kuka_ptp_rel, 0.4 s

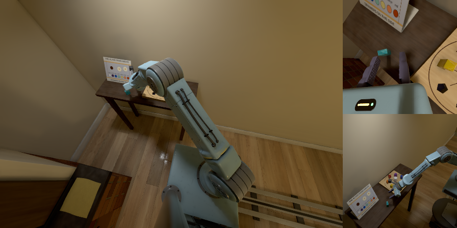R joints -53 56 1 80 -123 6 -57, 520 593 100, 49 54 -68, 74 -67 0, 46. Torso joints 508. Camera 5 200 699, 48 11 -87, 23 -97 0

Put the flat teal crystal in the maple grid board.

PTP_REL {A1 -10.13, A2 5.00, A3 -13.97, A4 -6.59, A5 8.89, A6 -10.08, A7 5.59}
